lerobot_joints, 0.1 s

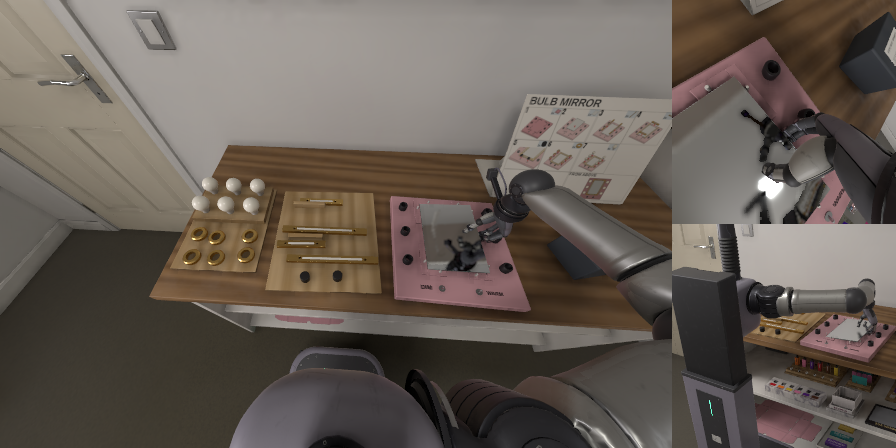R joints 100 74 71 92 -92 -81 109, 470 -355 50, 2 54 -84, -3 -84 -54, 35, tips 13 18 104, 19 65 105, 6 65 105, -8 34 54. Torso joints 701. Base. Head 3 56. Camera 121 3 582, 56 3 -83, 6 -100 0
{"j1.pos": 99.5, "j2.pos": 74.4, "j3.pos": 70.8, "j4.pos": 91.5, "j5.pos": -91.9, "j6.pos": -81.0, "j7.pos": 109.3, "grip.pos": 43, "thumb_x.pos": 12.6, "thumb_y.pos": 17.8, "thumb_z.pos": 104.5, "index_x.pos": 18.6, "index_y.pos": 65.2, "index_z.pos": 104.6, "middle_x.pos": 5.5, "middle_y.pos": 65.2, "middle_z.pos": 104.8, "ring_x.pos": -8.5, "ring_y.pos": 34.2, "ring_z.pos": 53.8, "t1.pos": 700.9, "forward.pos": 0.0, "left.pos": 0.0, "turn_left.pos": 0.0, "pan.pos": 3.4, "tilt.pos": 56.0}

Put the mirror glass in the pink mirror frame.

{"j1.pos": 98.1, "j2.pos": 74.2, "j3.pos": 72.6, "j4.pos": 92.7, "j5.pos": -96.0, "j6.pos": -82.9, "j7.pos": 111.3, "grip.pos": 50, "thumb_x.pos": 12.7, "thumb_y.pos": 17.0, "thumb_z.pos": 104.5, "index_x.pos": 18.2, "index_y.pos": 69.5, "index_z.pos": 104.4, "middle_x.pos": 6.0, "middle_y.pos": 68.8, "middle_z.pos": 104.9, "ring_x.pos": -8.5, "ring_y.pos": 34.2, "ring_z.pos": 54.2, "t1.pos": 700.0, "forward.pos": 0.0, "left.pos": 0.1, "turn_left.pos": 0.0, "pan.pos": 3.4, "tilt.pos": 56.0}
